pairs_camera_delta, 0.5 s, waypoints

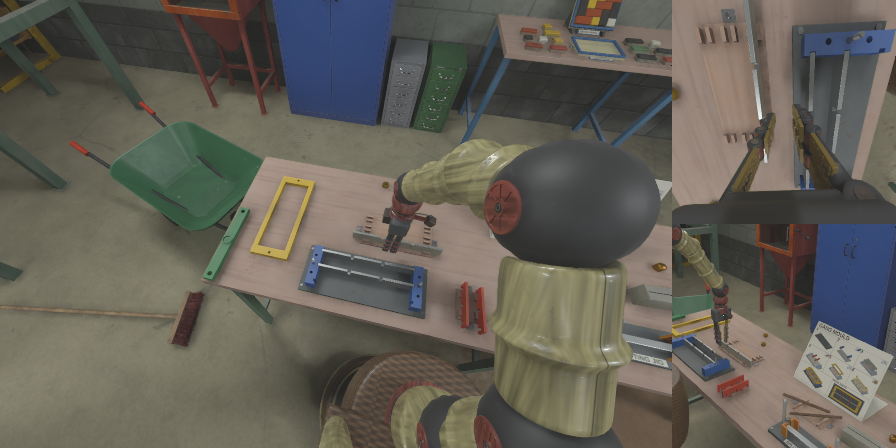R 180 62 869, -1 54 84, -23 82 -52, 28. Base. Camera 872, 0 -53 -85

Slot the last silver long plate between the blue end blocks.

position x=+38 y=-29 z=+29 rotation rx=+0.4 ry=+0.4 rz=-0.3 | base forward=+0 left=+0 turn_left=+0.0
